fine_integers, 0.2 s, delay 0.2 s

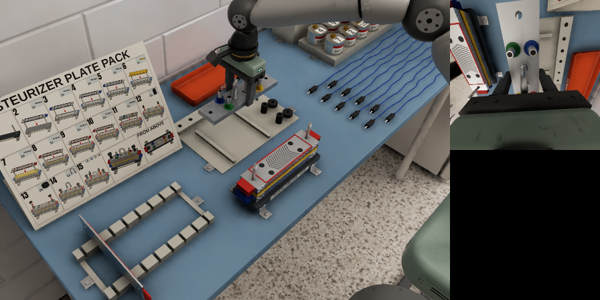R 649 194 1029, -1 0 -100, 100 0 -1, 58. Base. Camera 95 825 1724, 47 -50 -73, -70 -71 4
64874,19444,102926,-22180,-22192,130,5765,0,0,0

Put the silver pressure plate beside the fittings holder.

71130,18638,94783,-22216,-22202,26,4760,0,-20,0
